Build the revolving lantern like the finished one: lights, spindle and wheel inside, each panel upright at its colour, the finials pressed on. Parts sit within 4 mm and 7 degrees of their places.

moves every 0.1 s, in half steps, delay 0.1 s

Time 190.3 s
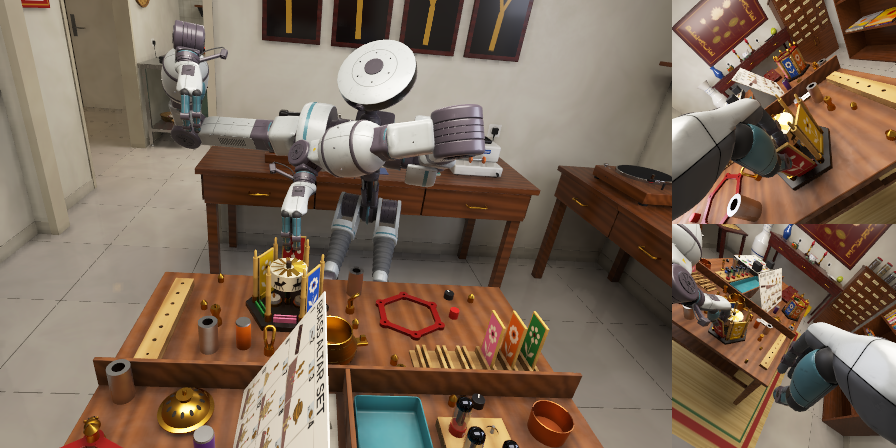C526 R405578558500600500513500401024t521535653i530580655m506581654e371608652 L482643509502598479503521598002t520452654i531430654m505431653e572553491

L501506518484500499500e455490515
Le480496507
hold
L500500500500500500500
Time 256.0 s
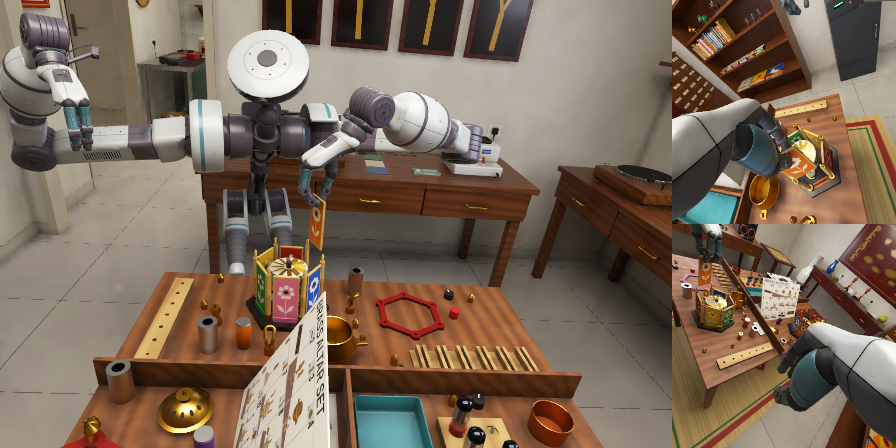C526 R355579498500600500558500418024t521535653i530580655m506581654e281608566 L499604492499600501587500549001t522451653i531429654m506430653e607585574

L529588518487500521500e540562582
L531588518486500525500e540566596
L531590518486500525500e532566594
L529588516487500523500e526560588
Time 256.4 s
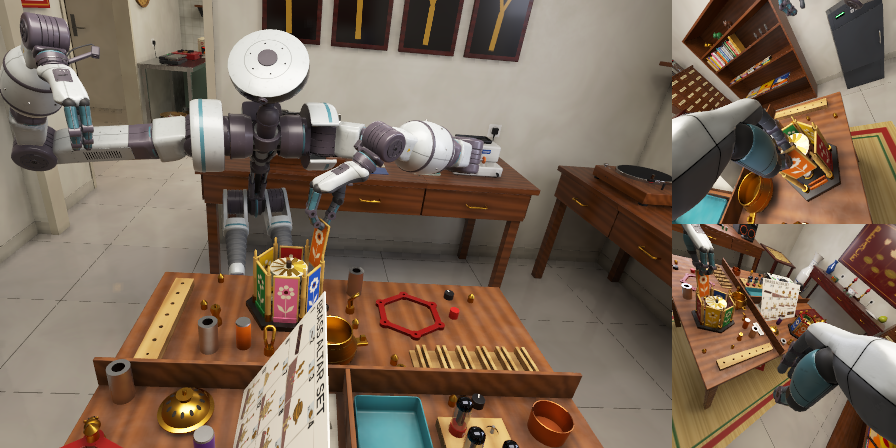C526 R355578499500600500558500419024t521535653i530580655m506581654e281608566 L504623496485598491586517548001t522451653i531429654m506430653e614598592

L523580514489500521500e519548577
L517560509493500515500
L508542505497500508500
L502520502
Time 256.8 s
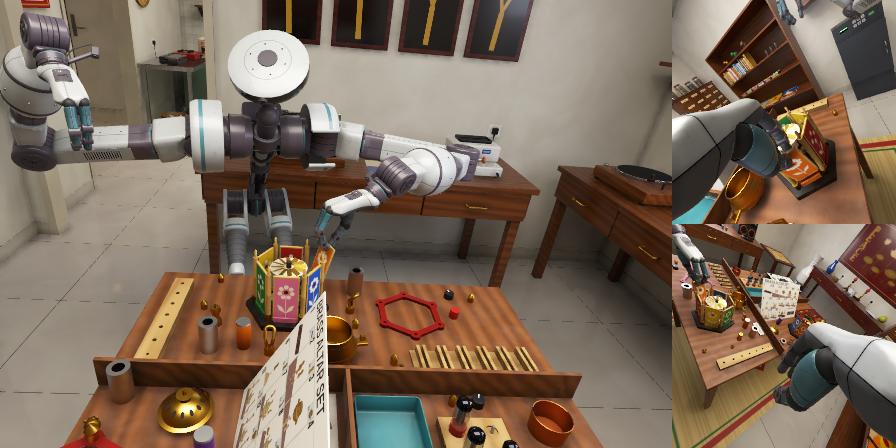C526 R355578499500600500558500419024t521535653i530580655m506581654e281608566 L508637498473595485583531546001t522451653i531429654m506430652e617606603

hold
hold
hold
hold
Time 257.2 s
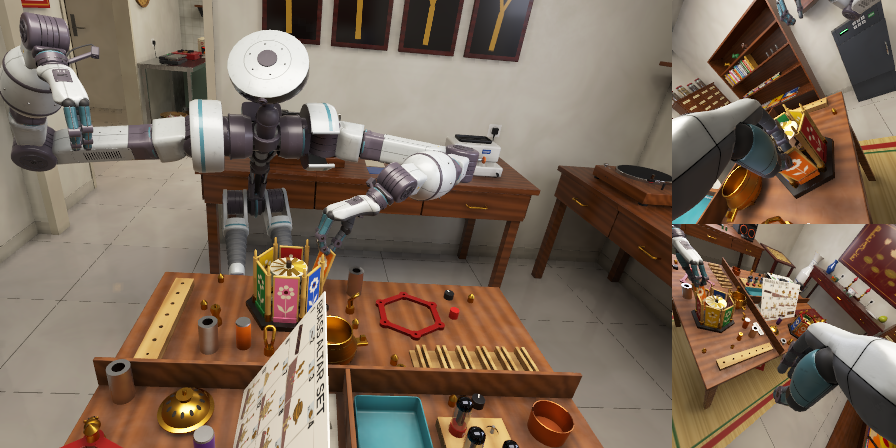C526 R355578499500600500558500418024t521535653i530580655m506581654e281608566 L508639498472595484583532546001t521451653i531429654m506430652e617606604

L500494500
L500490500498500500500
L502492502494502502500
L504498504492504503500
L504500502494504502500
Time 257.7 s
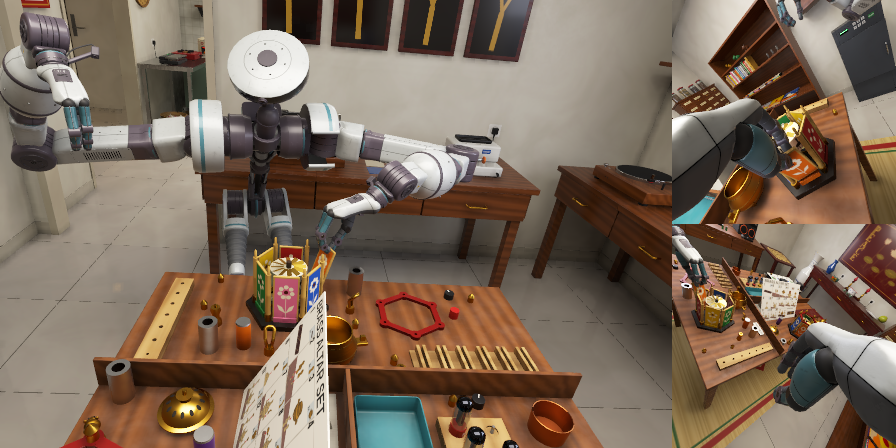C526 R355578499500600500558500418024t521535653i530580655m506581654e281608566 L508637498471594482583533545001t521451653i531429654m506430652e617606605

hold
hold
hold
hold
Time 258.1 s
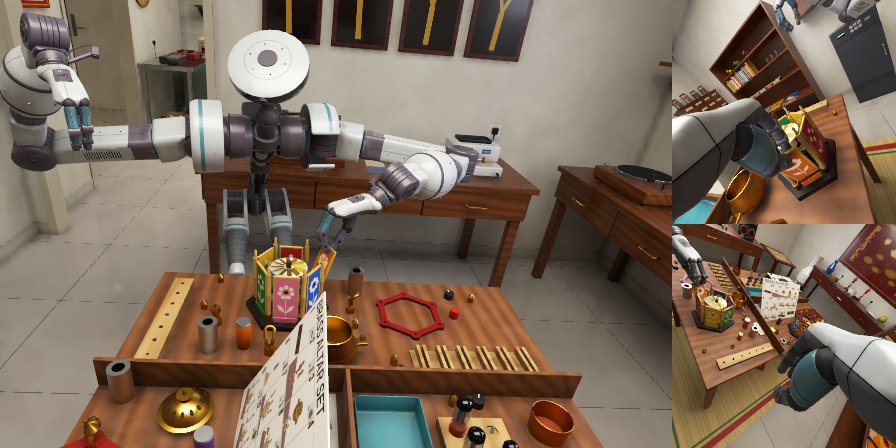C526 R355578499500600500558500418024t521535653i530580655m506581654e281608566 L509637498471594481583535543001t521451653i531429654m506430652e617607605

L498502500500498500500
L496504500
L496510500
L500514502
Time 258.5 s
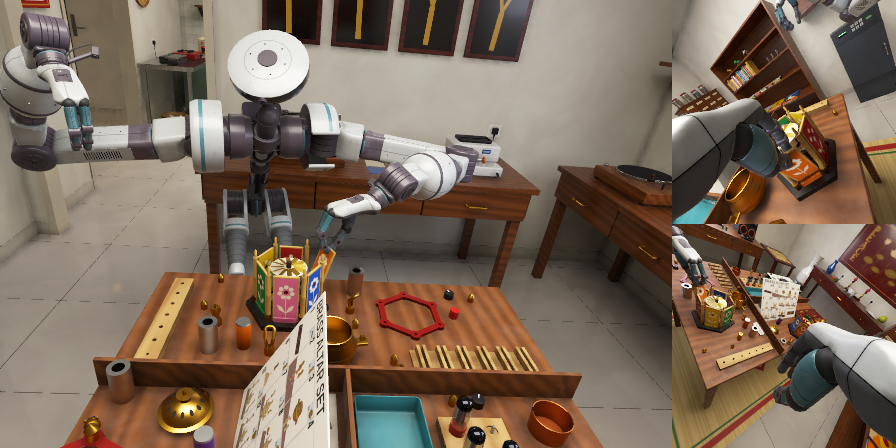C526 R355578499500600500558500418024t521535653i530580655m506581654e281608566 L508638498471594481583535544001t521451653i531429654m506430652e617607605

L506512504
L506506504500500498500
L494500496503500490500
L479496487509500483500
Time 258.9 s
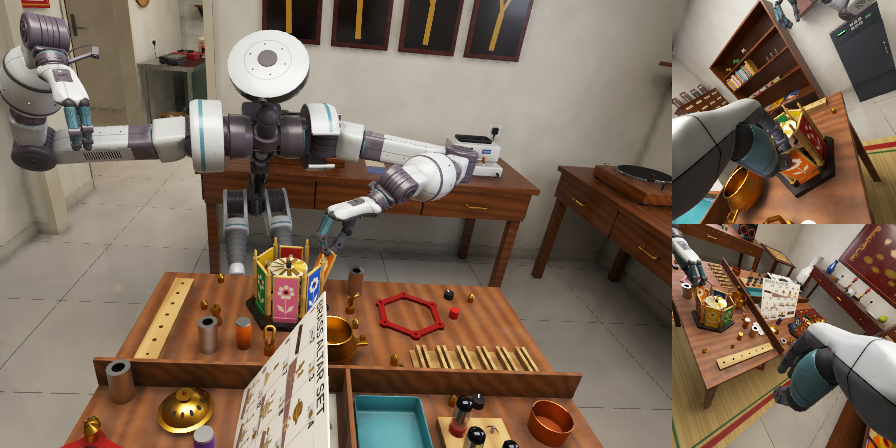C526 R355578499500600500558500419024t521535653i530580655m506581654e281608566 L509640499473595482584532544001t522451653i531429654m506430652e617607605

L467496480514500477500e482476417
L462498476516500471500e475468401
L460500477516498471500
L463506480514498473500
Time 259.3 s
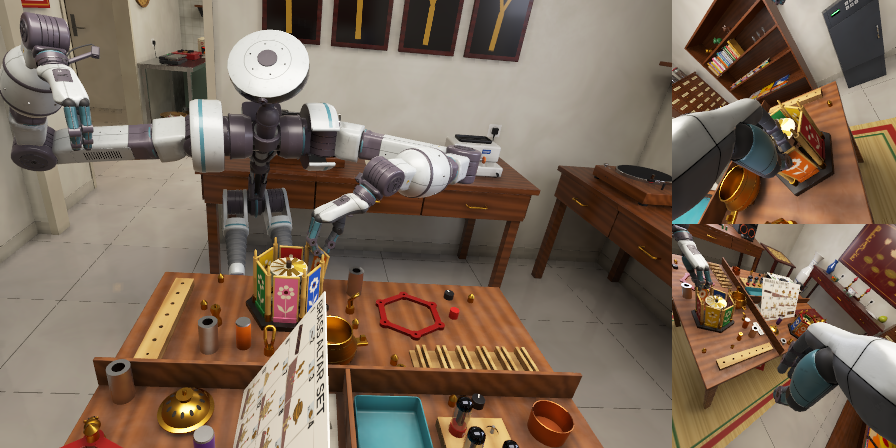C526 R355578499500600500558500418024t521535653i530580655m506581654e281608566 L502639495490599492588512547001t521451653i531429654m506430652e613602586

L475508486511500479500
L483506491507500487500
L494504496
L498502500500500498500
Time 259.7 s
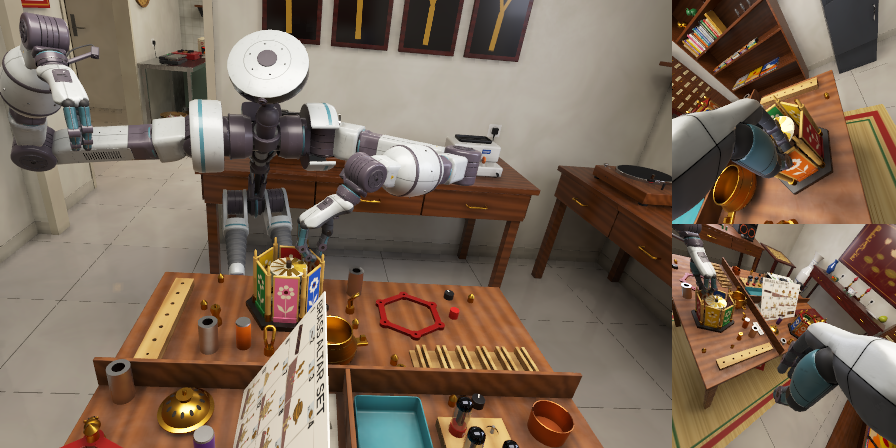C526 R355579499500600500558500418024t521535653i530580655m506581654e281608566 L499641493500600499588500547001t522451653i531429654m506430652e609599576

hold
hold
hold
Lt500502499i500497500m500497500
Li499497500m501497500
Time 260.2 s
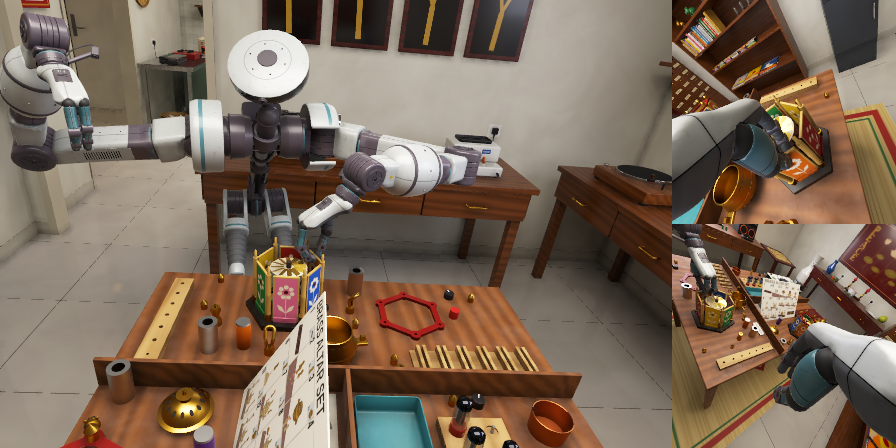C526 R355578499500600500558500418024t521535653i530580655m506581654e281608566 L499641493501600498588500547002t521452653i531429654m506430652e609599576

Lt501502499i499497500m501497500
Lt501503500i499497500m501497500
Lt499506501i500497500m500497500
Lt498507500i500496500m499495501
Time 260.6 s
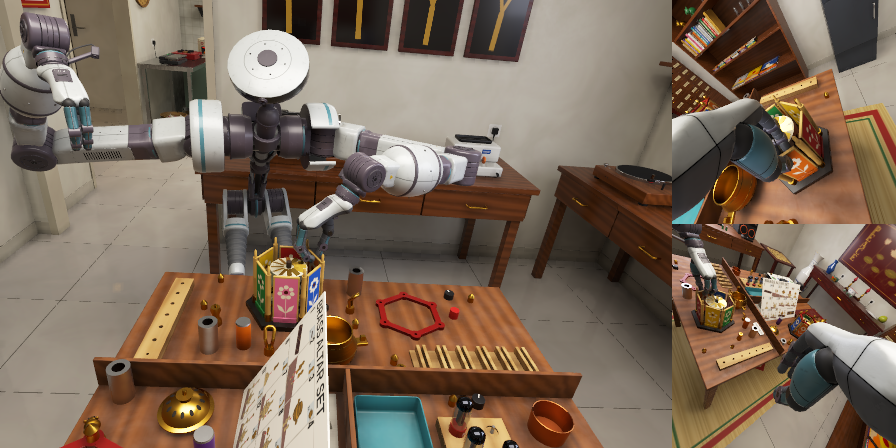C526 R355578499500600500558500418024t521535653i530580655m506581654e281608566 L499641493501600498588500547010t522456653i530425654m507426652e609599576

Li500498501m499496502
Lt498503500m499498502
hold
hold
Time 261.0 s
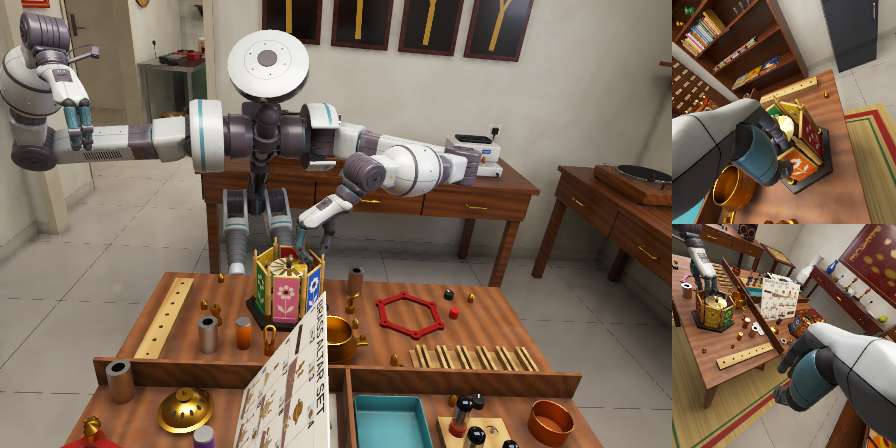C526 R355578499500600500558500418024t521535653i530580655m506581654e281608566 L499641493501600498588500547019t520461653i530422655m506422654e609599576

hold
hold
hold
L500494500t502500500
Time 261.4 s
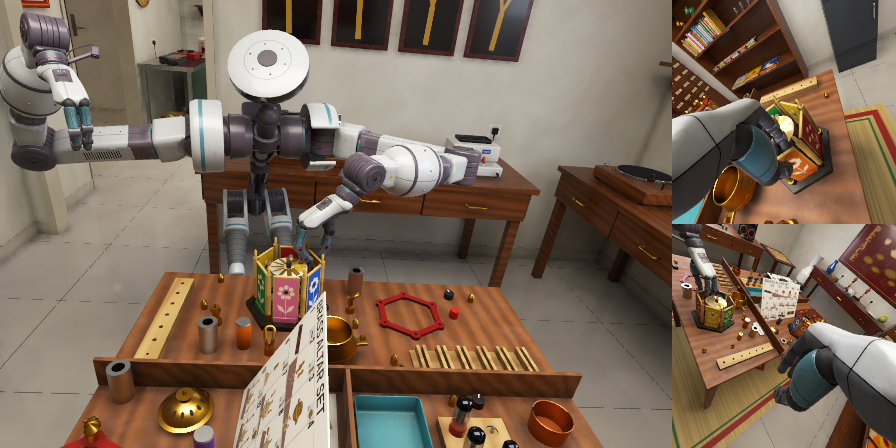C526 R355578499500600500558500418024t521535653i530580655m506581654e281608566 L499641493501600498588500547019t519461653i530422655m506422654e609599576

L500468500
L500440500e498470496
L500424500e498464496
L498428500e495468492
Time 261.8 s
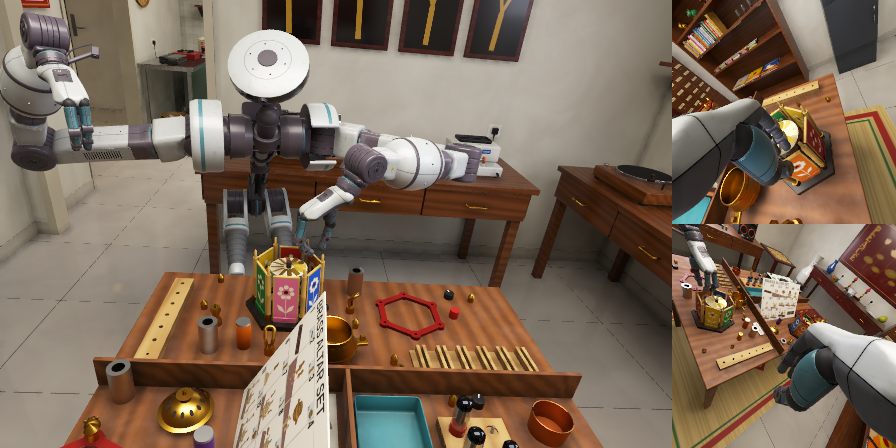C526 R355578499500600500558500418024t521535653i530580655m506581654e281608566 L499631493501600498588501547019t521461653i530423655m506422654e609595575

L498456500e498484494
L500484498e498492496
L502498498
hold
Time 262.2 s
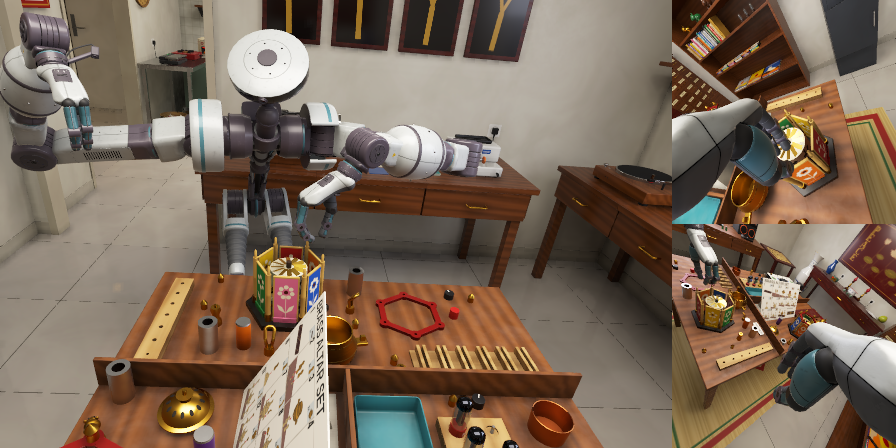C526 R355578499500600500558500418024t521535653i530580655m506581654e281608566 L499625492501600498588500547019t521461653i530423655m506422654e608592575

hold
Lt500505502i499493502m500504497
Lt499521503i497476503m501518483
L500500500t500534502i495465501m502522462
Lt500544497i493458496m502517450
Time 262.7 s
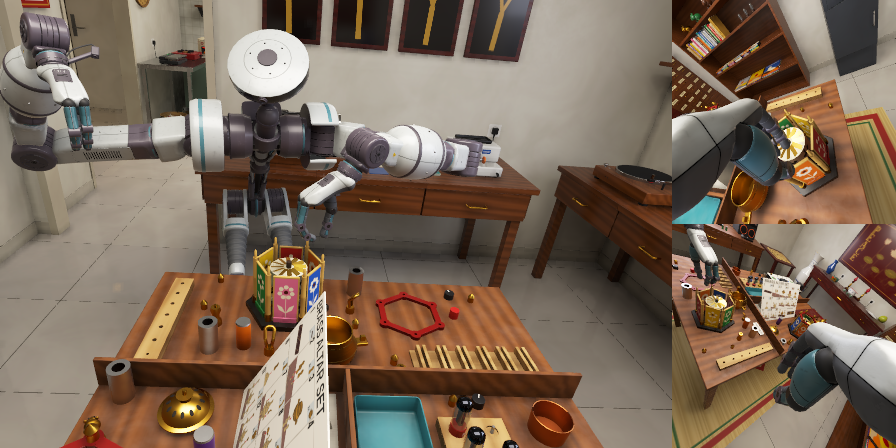C526 R355578499500600500558500418024t521535653i530580655m506581654e281608566 L499625493501600498588500547033t521474656i528407658m507435643e608592575

Lt501533496m501505463
Lm501501481
Lt501507498i499495498m500501493
Lm500500494
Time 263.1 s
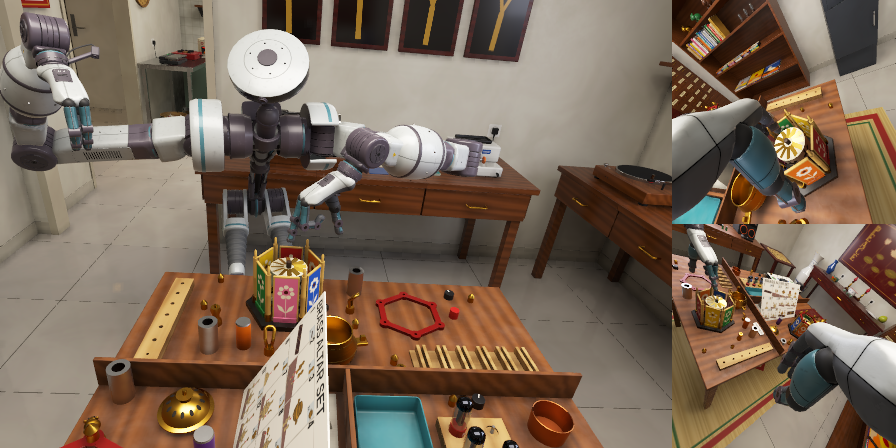C526 R355578499500600500558500418024t521535653i530580655m506581654e281608566 L499625493501600498588500547083t521512652i522372653m508446598e608592575

Lt500501500m500499496
hold
hold
L510488499t500491501i500511502
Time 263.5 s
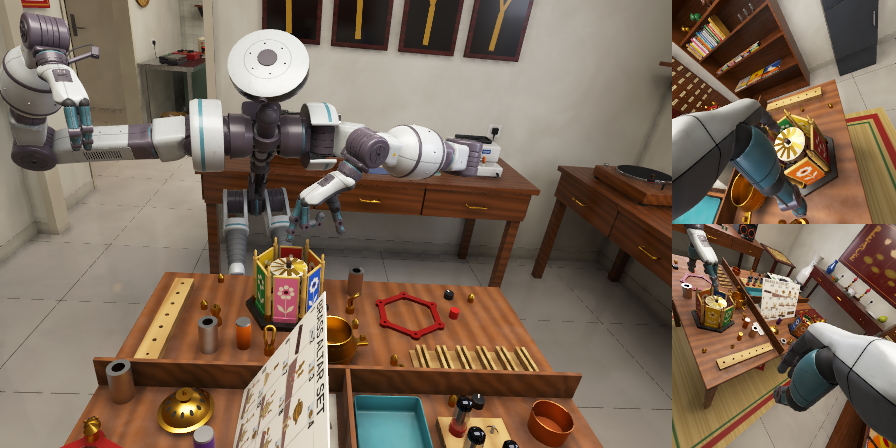C526 R355578499500600500558500418024t521535653i530580655m506581654e281608566 L499625493501600498588500547086t521514652i522370652m508446593e608592575

L520478501500496500500t500488501i500514502
L538480501500494500500t500489501i500515502
L554492504502492502500t500491500i500512500
L570502503502490502500t500491500i500511500
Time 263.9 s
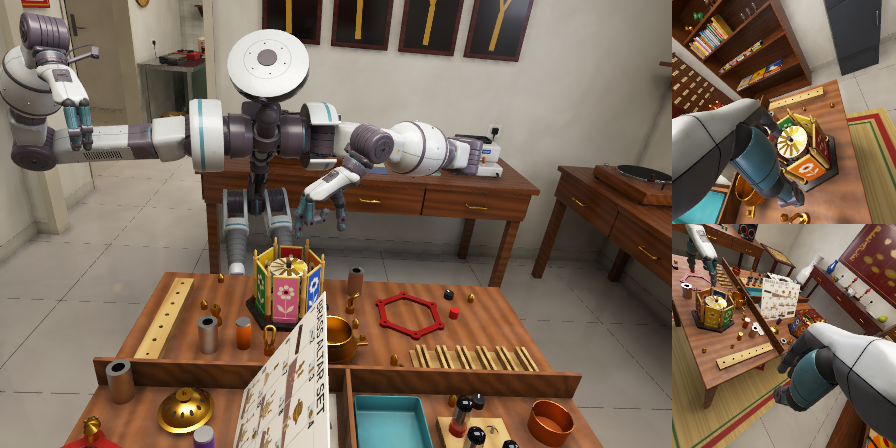C526 R355578499500600500558500418024t521535653i530580655m506581654e281608566 L504622493501600498587500550066t522502653i522386655m508445593e610592580

L580508503500488500500t500489500i500511495e526506566
L588516504500484500500t500490499i501511490e525506573
L592520504500482500500t500490493i501510485e523510575
L592524504502482500500t501489485i502509485e521512573
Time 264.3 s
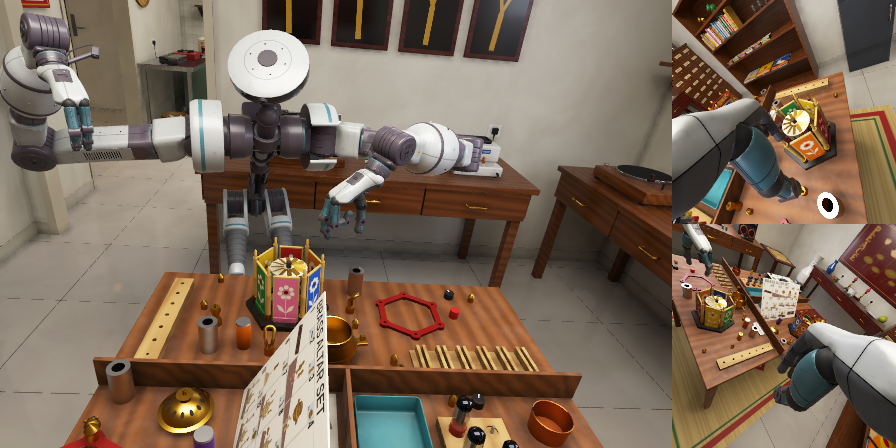C526 R355579499500600500558500419024t521535653i530580655m506581654e281608566 L521624494500600499582501558045t522489653i523402647m508445593e615594595

L592524504502482498500t502490483i502509491e519508573
L592526504500480498500i502509497
L592526504500478500500t501494493i501506499
L592532504500478500500t500492497i500505500
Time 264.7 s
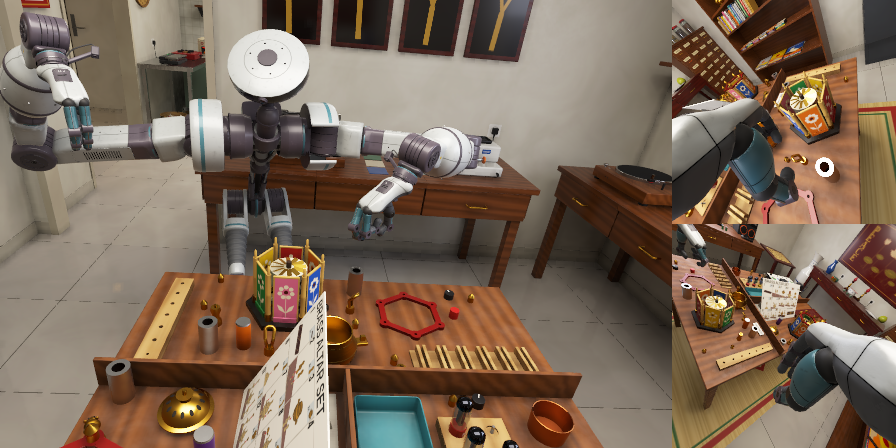C526 R355578499500600500558500418024t521535653i530580655m506581654e281608566 L540629495500600499573501568027t524477635i525414636m508445593e618596609

L590534504502480500500t500490499i500503500
L588538504500480498500t500502502i500502500
L584544502500480498500t501498499i501507498m500500497
L578554503500480498500t500500499i500501500m500501500
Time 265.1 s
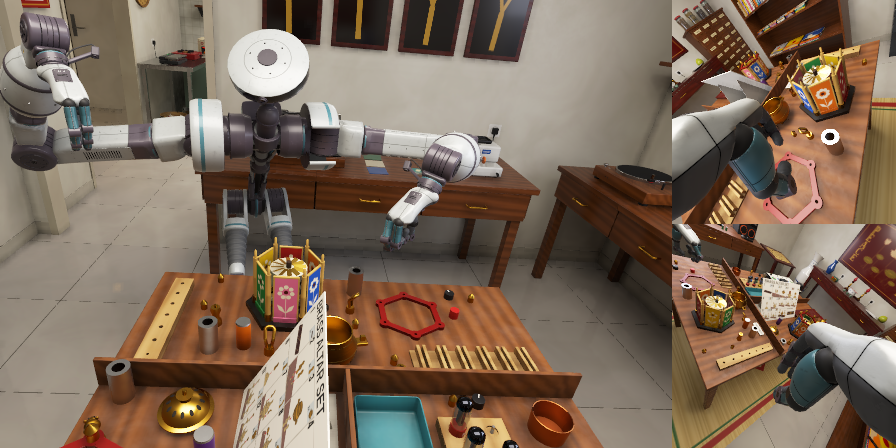C526 R355578499500600500558500418024t521535653i530580655m506581654e281608566 L559636497500600499562501578020t524471635i526417635m508445593e619598621

L570566503500482500500t500495499m500500501
L556572502500484500500t500499499i500499500
L544572503500486500500t501495498i501505498m500500498e500506524
L532570502500488498500t500498500i500499500m500499500e499504514
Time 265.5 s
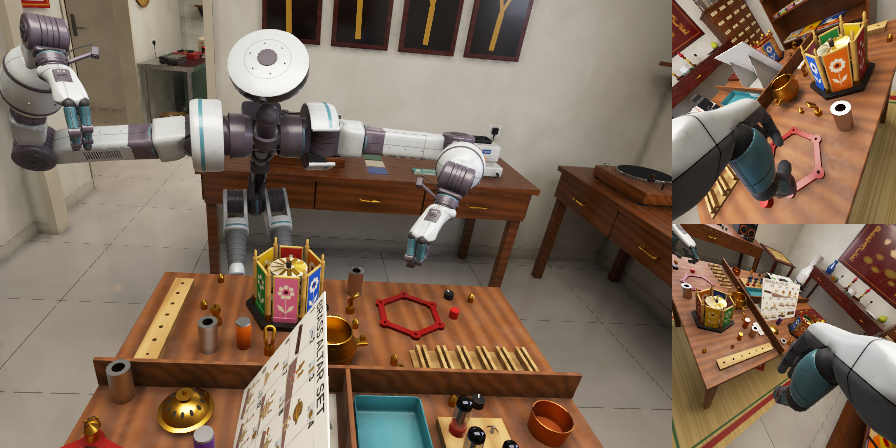C526 R355578499500600500558500418024t521535653i530580655m506581654e281608566 L572650498499600500552500585016t524468633i526419635m508446593e619601628

L522566501500490498500t500498500i500501500m500500499e501502514
L512556501t499500501i499496501m500500501e501504508
L506546500500496500500e500506504
L502526500m500500501e500506504
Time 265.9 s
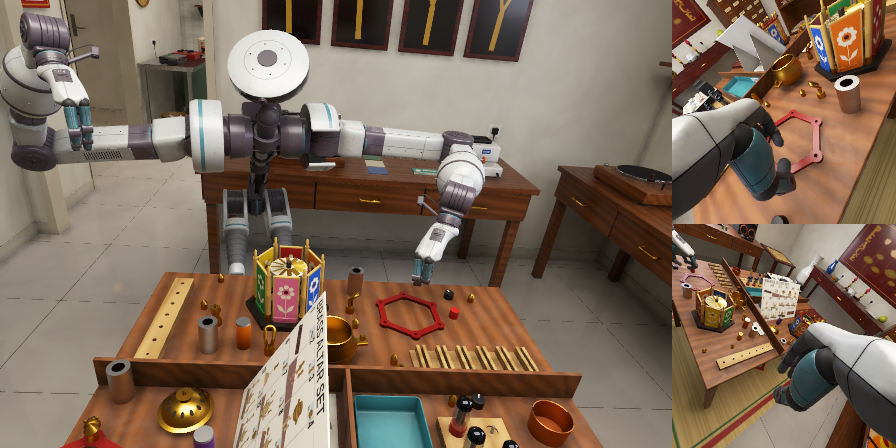C526 R355579499500600500558500419024t521535653i530580655m506581654e281608566 L576663498500600500547500588013t524466633i526419635m508446592e619601629

hold
L498500500
hold
hold
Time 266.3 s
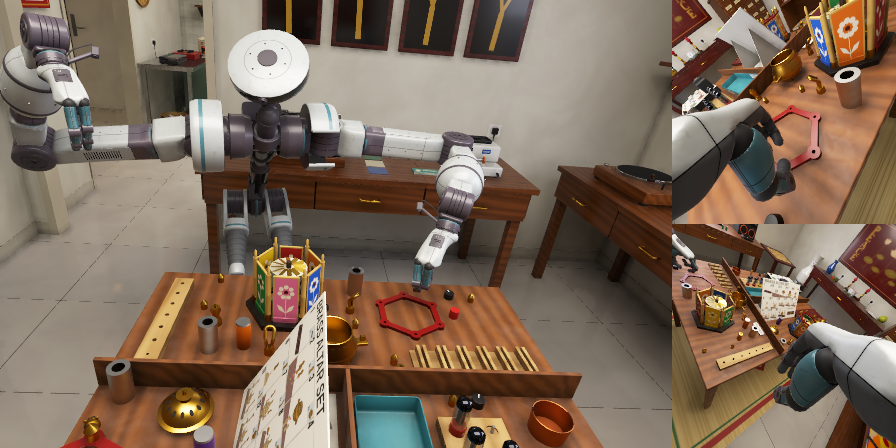C526 R355578499500600500558500418024t521535653i530580655m506581654e281608566 L576665498500600500546500589014t524466633i526418635m508446593e619602629

hold
L502516502
L502534502498500498500
L502552502
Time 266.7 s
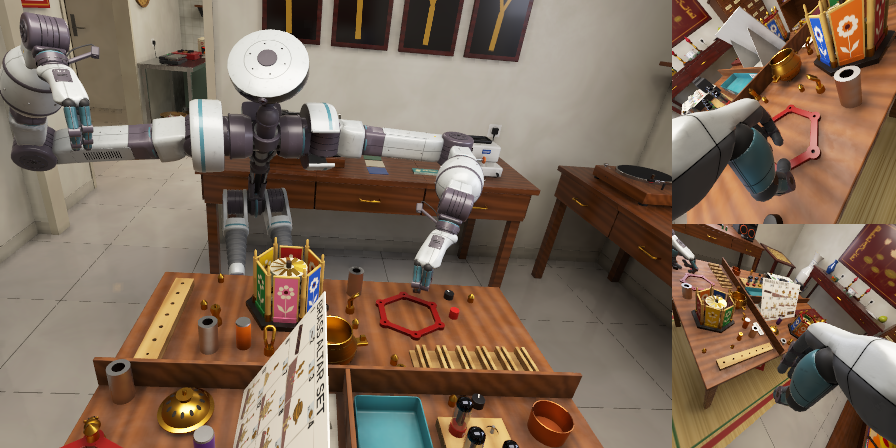C526 R355578499500600500558500418024t521535653i530580655m506581654e281608566 L576668498500600500546500589014t524466633i526418635m508446593e619603629

L500558500
L500554500
L500540500
L500520500
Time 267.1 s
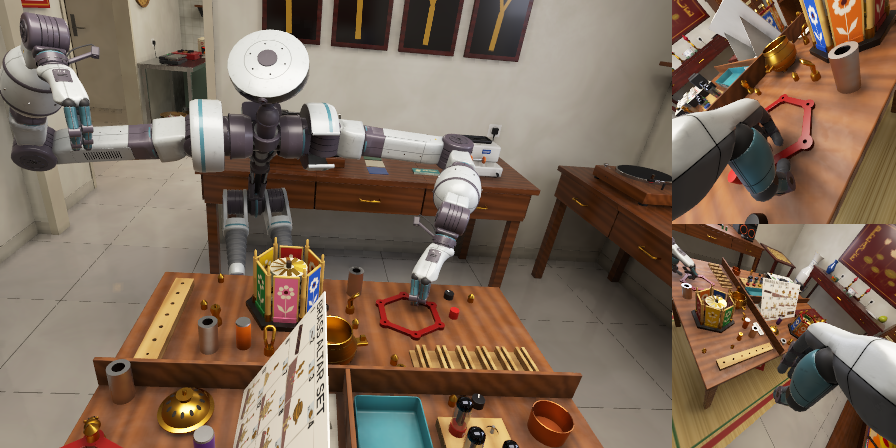C526 R355578499500600500558500418024t521535653i530580655m506581654e281608566 L576678498501600500546500589014t524466633i526418635m508446593e618605628

hold
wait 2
Lt500497500i500503500
Lt500495500i500504500
Li500504500
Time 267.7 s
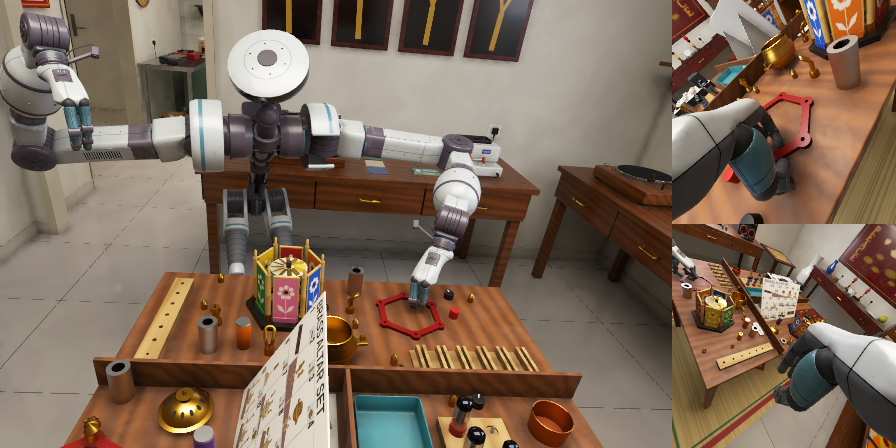C526 R355578499500600500558500418024t521535653i530580655m506581654e281608566 L576679498501600499546500589010t524463633i526420635m508446593e618605628

Li500504500
Li500504500
Lt500499500i500504500
Lt500498500i500504500
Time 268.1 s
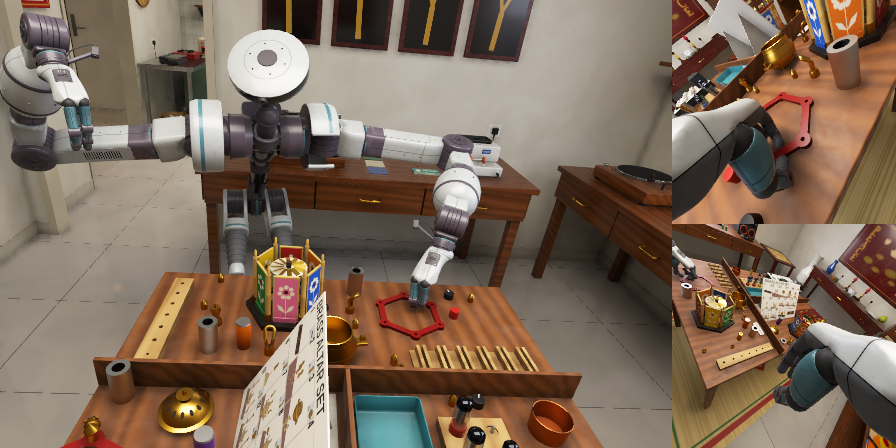C526 R355578499500600500558500418024t521535653i530580655m506581654e281608566 L576679498501600499546500589005t524460633i526424635m508446593e618605628

Lt500497500i500504500
Lt501500500i500499500
L500502500t501496498i501504498m500500499
Lt501491496i501508496m500501496
L500504500t501487494i502513494
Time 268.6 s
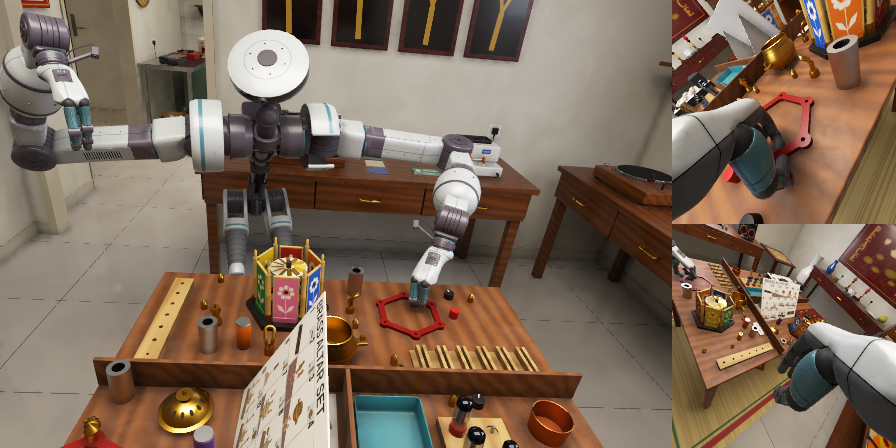C526 R355578499500600500558500418024t521535653i530580655m506581654e281608566 L576679498501600499546500589002t524459633i527427635m509446592e618605628

Li502511494m500500496
Lt501487494i502512494m500500496
Lm500500496
Lm500500496
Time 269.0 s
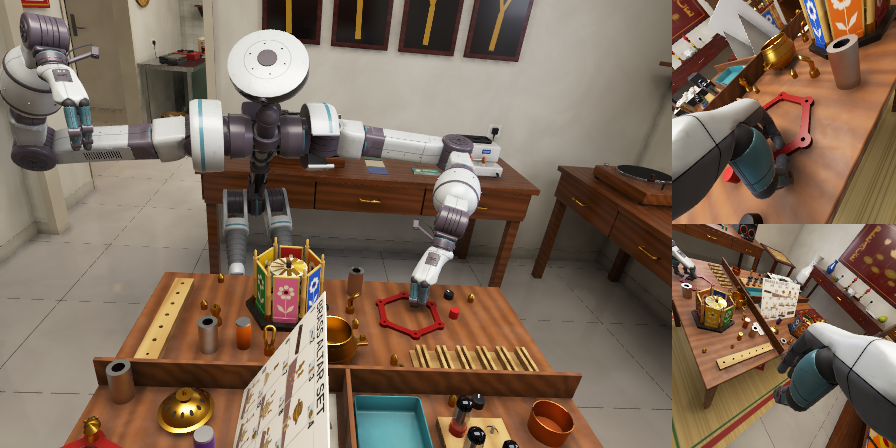C526 R355578499500600500558500418024t521535653i530580655m506581654e281608566 L576679498501600499546500589002t524458633i527427635m509446586e618605628

Lm500500496
hold
Lm500500496
hold
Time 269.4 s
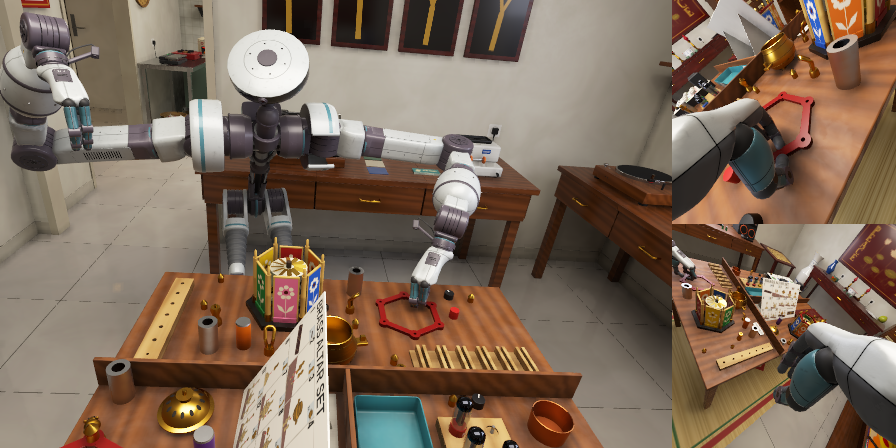C526 R355578499500600500558500418024t521535653i530580655m506581654e281608566 L576679498501600499546500589002t524458633i527427635m509446582e618605628

hold
Lm499504500
hold
hold
hold
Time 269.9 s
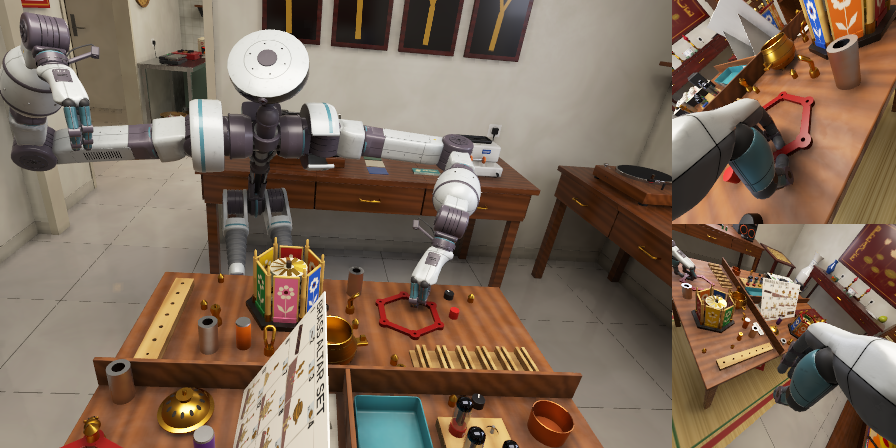C526 R355578499500600500558500418024t521535653i530580655m506581654e281608566 L576679498501600499546500589000t524458633i527427635m508450580e618605628

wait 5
L500482500
L500458500
L498424500500504500500
L492398501500508502500
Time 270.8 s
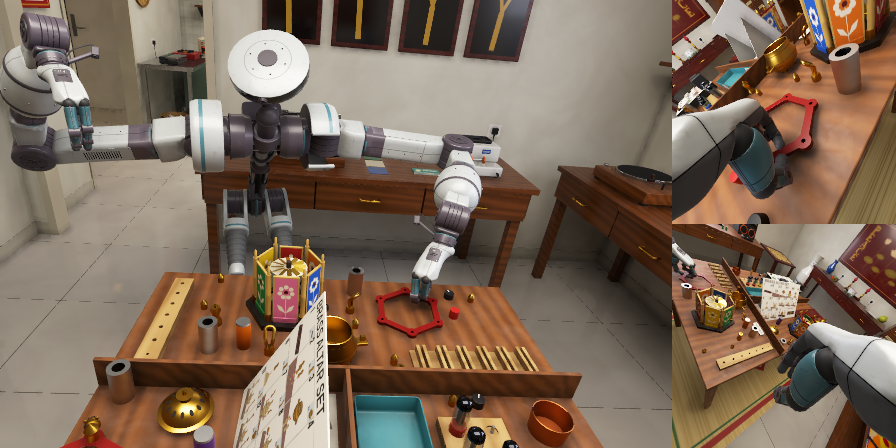C526 R355578499500600500558500418024t521535653i530580655m506581654e281608566 L576672498501600499547500588000t523458632i527426635m508450580e618604629

L482376497498514502500
L468370496498518502500
L450372495498520502500e500480470
L429382495498522504500e499478456
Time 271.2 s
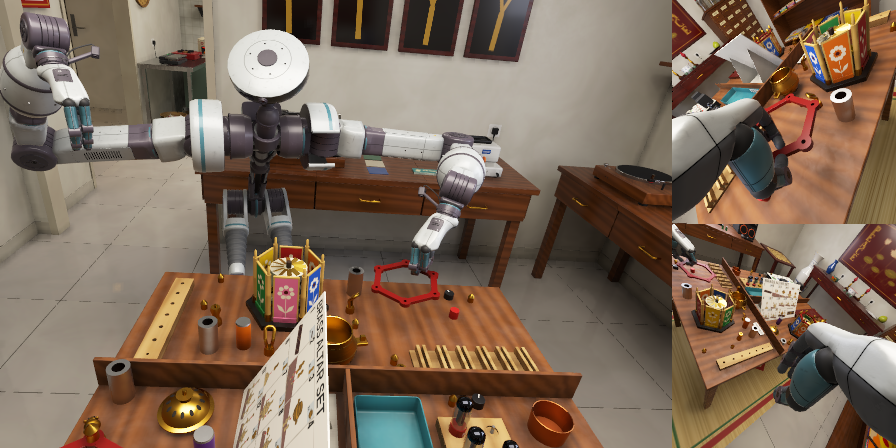C526 R355578499500600500558500418024t521535653i530580655m506581654e281608566 L570646498500600498557502582000t523457632i527426635m508450580e619600627

L407400492498524504500e498478442
L389420491498524504500
L377442488498524504500
L369460489498524504500
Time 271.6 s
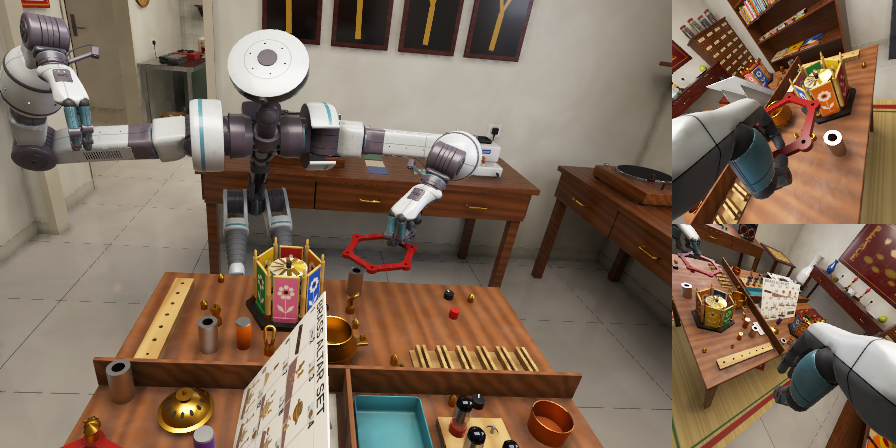C526 R355578499500600500558500418024t521535653i530580655m506581654e281608566 L549629495497600496569505572000t523457632i527426635m508450580e618597614

L363478489498526504500e488494413
L363486489496524504500e482490409
L363488489496522504500e478494405
L367492491498518504500e471496402
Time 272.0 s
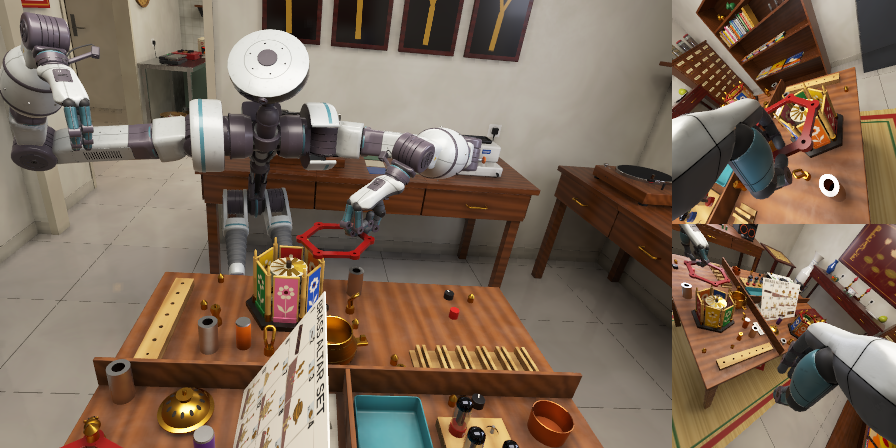C526 R355578499500600500558500418024t521535653i530580655m506581654e281608566 L521625492495600495580507559000t523457632i527426635m508450580e615596595

L381504492498516504500e472500414
L403516492498512502500
L442532496498506502500
L472538498498504502500
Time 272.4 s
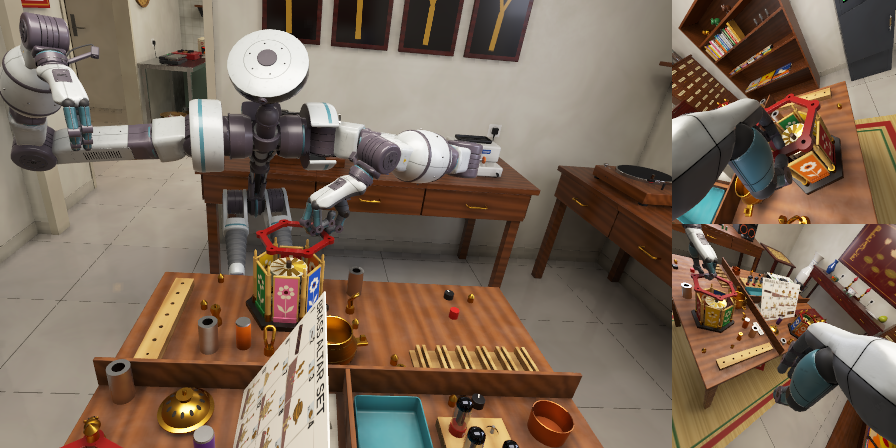C526 R355579499500600500558500418024t521535653i530580655m506581654e281608566 L501628490494600495585508552000t523457632i527426635m508450580e610596579

L494528500
hold
hold
hold
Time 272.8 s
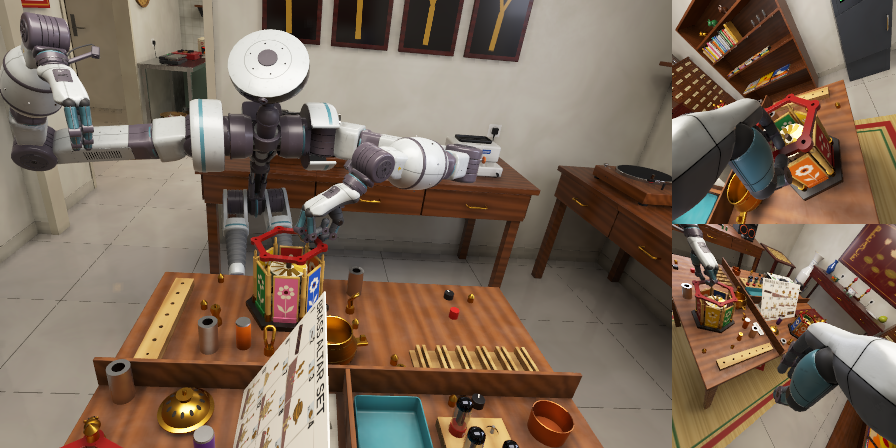C526 R355578499500600500558500419024t521535653i530580655m506581654e281608566 L500632490493600495586509551000t523457632i527426635m508450580e610598579

L500500500
hold
hold
L500502500500496502500
L500504500500490502500
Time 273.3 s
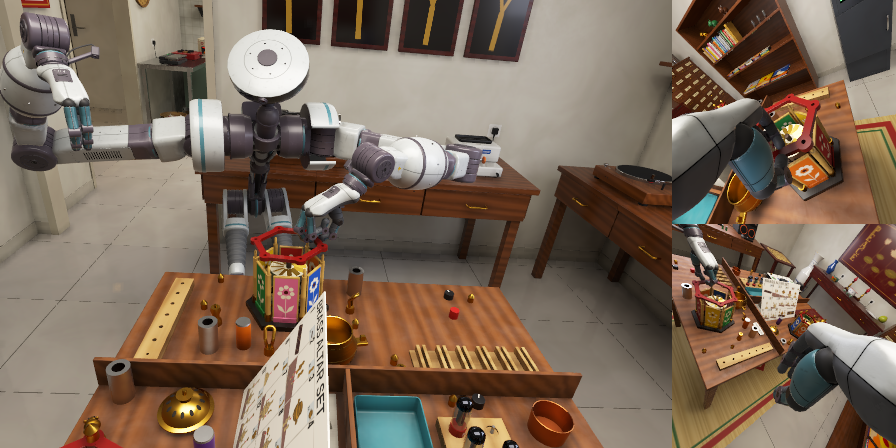C526 R355578499500600500558500418024t521535653i530580655m506581654e281608566 L500632490492600495585509552000t523457632i527426635m508450580e610598579

L500506500500488502500
L500506500500488502500
L500508500502490504500
L500506500502490504500
